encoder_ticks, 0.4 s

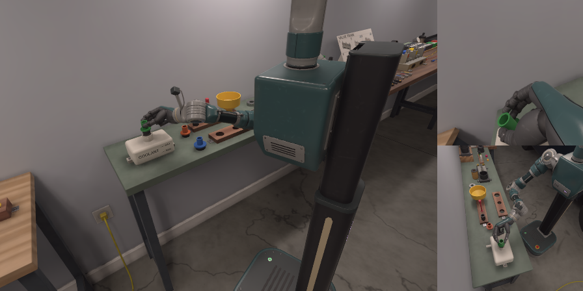R joints 37 21 -52 110 -9 -61 128, 615 74 965, 56 75 -36, 80 -60 1, 20, tips 15 27 125, 24 62 126, 6 62 126, -11 43 56, -22 42 51. Torso joints 659. Base. Camera -144 574 1389, 53 -66 -54, -80 -59 -6
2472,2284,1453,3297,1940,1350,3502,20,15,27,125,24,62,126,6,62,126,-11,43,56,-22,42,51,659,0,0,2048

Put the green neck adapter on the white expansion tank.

2451,2283,1451,3283,1914,1375,3510,6,16,40,121,23,55,124,5,55,123,-10,42,56,-21,41,51,659,0,0,2048
